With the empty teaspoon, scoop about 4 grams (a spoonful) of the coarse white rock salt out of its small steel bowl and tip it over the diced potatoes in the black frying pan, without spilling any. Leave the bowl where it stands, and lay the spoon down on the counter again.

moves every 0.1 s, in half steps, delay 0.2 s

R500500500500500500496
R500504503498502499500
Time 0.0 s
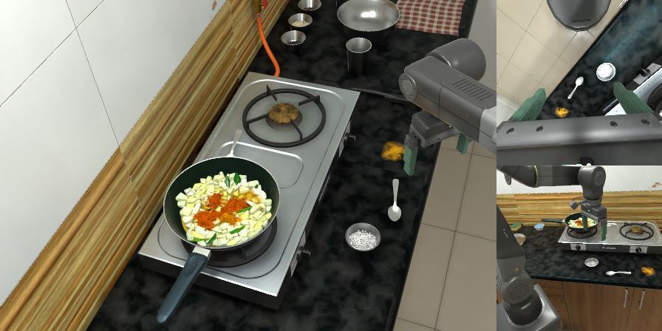C548 R572718443500600500408500460110e598631359

R499512510496504499485
R499526523491508498500
R498540538488512495483
R496556553483516493500
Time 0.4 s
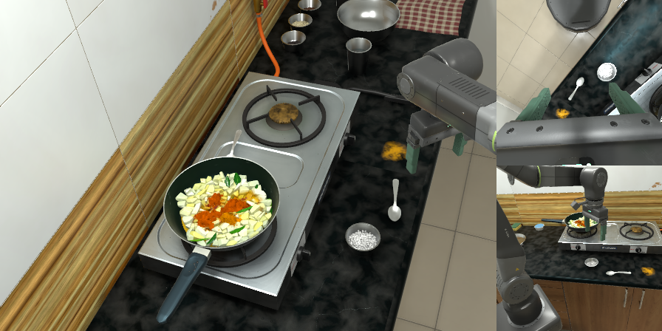C548 R572721446501600496407500463095e596631365

R495570567475522492481
R494580577471526493500
R492584578471526493481
R494586577470526495500
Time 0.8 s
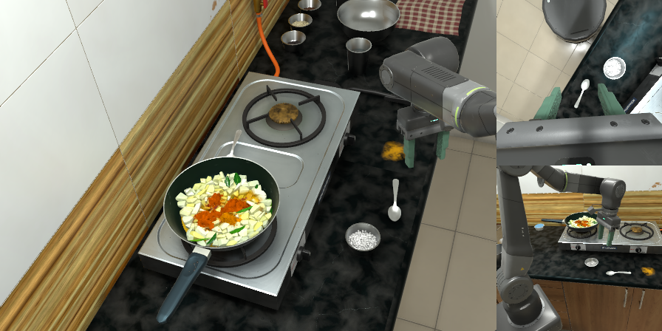C548 R571736460504597478402500479059e585638391

R494588574470526498496
R492590570472526499500
R490594563472526499500
R492598554472526502500
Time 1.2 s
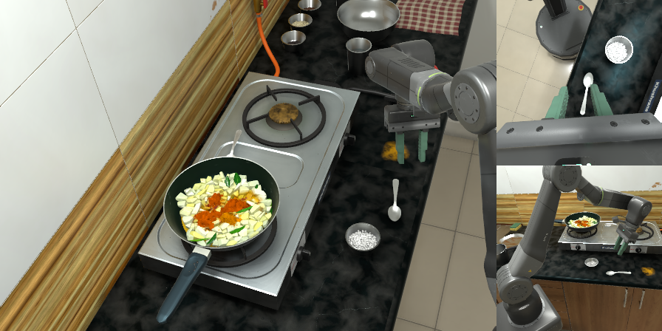C548 R569755477501589455400500499036e578657423

R493600544472526502500
R494590532479520503500
R495578517487512502500
R498556506495506503500
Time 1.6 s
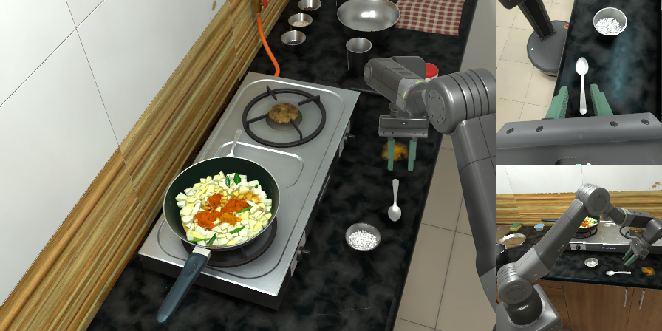C548 R567777488490578439401501517036e577682444

R497536500499502502500
R498518499
hold
hold
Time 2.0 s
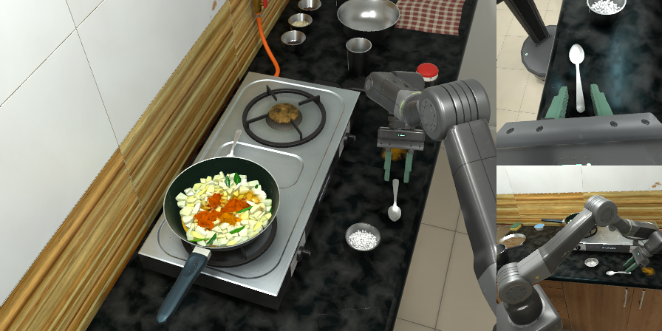C548 R567786489488576437402500519036e577689448

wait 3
R500498497
hold
hold
R498500490500500500490
R499504483
R499514480
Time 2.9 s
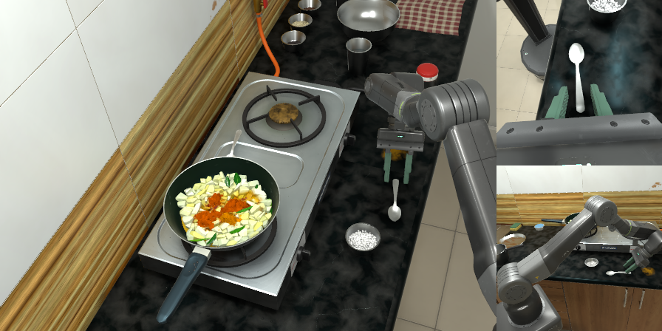C548 R567786489488577437402500519036e577689448

R497522482
R498522487
R498514493
R500506497
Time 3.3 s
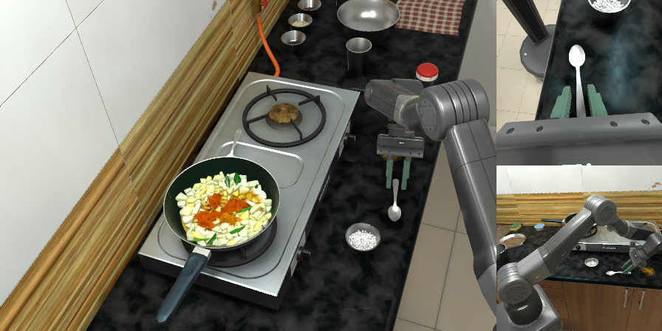C548 R566790485488576437402500519026e576689448

hold
R501500498500500500474
hold
hold
hold
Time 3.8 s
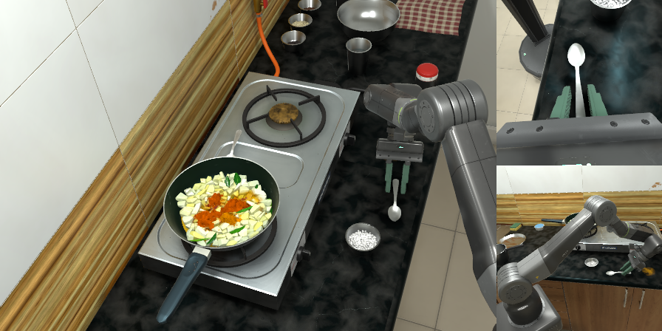C548 R566791485488576437402500519026e576689448

hold
hold
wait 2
R500490497
R501476496503500500500
